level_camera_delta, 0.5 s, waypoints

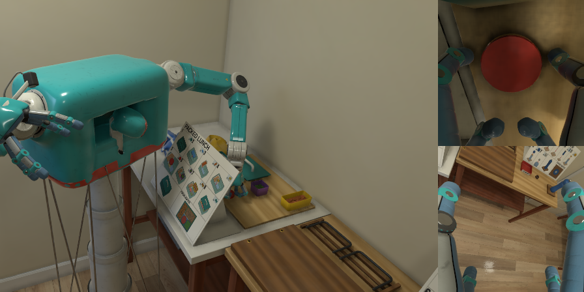R -276 349 608, 77 63 10, 10 5 -99, 126, tips 0 -73 123, 72 0 123, 0 72 123, -72 0 123. L 123 856 1228, 0 100 2, 39 -2 92, 63, tips 0 58 123, 58 0 123, 0 -19 91, -19 0 91. Base. Camera 879, 4 46 89, 100 -9 0

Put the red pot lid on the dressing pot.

R500500500r500500500 L500500500500500500489t500489500i484500501m500500500r500500500
